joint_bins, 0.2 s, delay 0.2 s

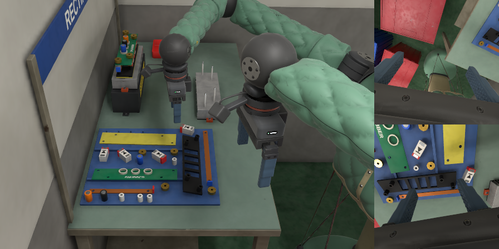R joints 110 55 -97 116 -76 93 -114, 671 -242 170, -1 0 -100, -8 -100 0, 70. L joints 135 50 -104 114 -56 97 -117, 606 209 368, 0 0 -100, 0 -100 0, 110. Torso joints 506. Base. Camera 853 729 876, -17 -77 -61, -98 21 2

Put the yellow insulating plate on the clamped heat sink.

118 127 125 109 119 123 120 162 128 128 128 128 128 128 128 255 128 128 128 128
